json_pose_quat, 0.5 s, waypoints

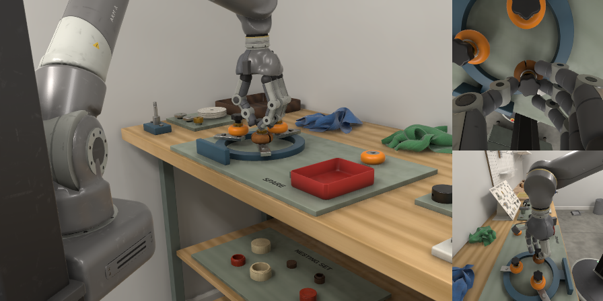R 682 -66 106, 0 0 -100, -12 -99 0, 29, tips 0 -25 175, 30 18 177, 0 27 179, -30 18 177. Base. Camera -459 -531 390, 86 43 -28, 43 -90 -6
{"arm": {"position": [0.682, -0.066, 0.106], "rotation": [0.002, 0.998, -0.059, 0.001], "gripper": 0.029, "thumb": [0.000, -0.025, 0.175], "index": [0.030, 0.018, 0.177], "middle": [0.000, 0.027, 0.179], "ring": [-0.030, 0.018, 0.177]}, "base": [0.000, 0.000, 0.000]}

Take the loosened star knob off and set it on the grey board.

{"arm": {"position": [0.679, -0.067, 0.107], "rotation": [0.002, 0.887, 0.461, 0.001], "gripper": 0.014, "thumb": [0.000, -0.020, 0.173], "index": [0.030, 0.019, 0.176], "middle": [0.000, 0.020, 0.176], "ring": [-0.030, 0.019, 0.176]}}
